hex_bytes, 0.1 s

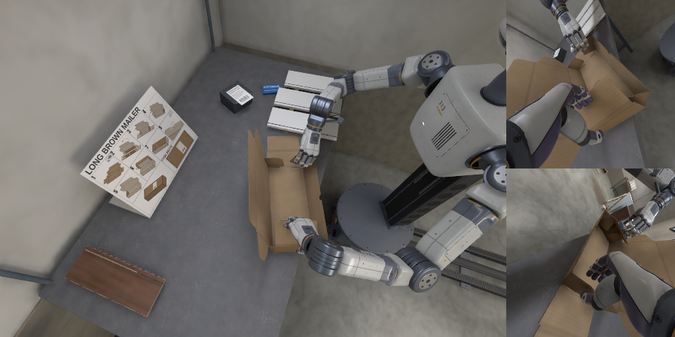R 197 905 575, -34 94 0, 2 0 -100, 32, tips 15 23 124, 21 70 125, 5 70 125, -12 71 121, -27 72 109. L 142 857 235, -22 97 -3, 3 -3 -100, 62, tips 15 -9 124, 21 -86 125, 4 -85 125, -13 -85 122, -28 -87 109. Base. Camera 982, 0 86 50, 100 0 0

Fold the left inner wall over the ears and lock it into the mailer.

800800800800800800AA78008008008008008008008008008008008008008008008008008008008008005C180080080080280E80C800800800800800800800800800800800800
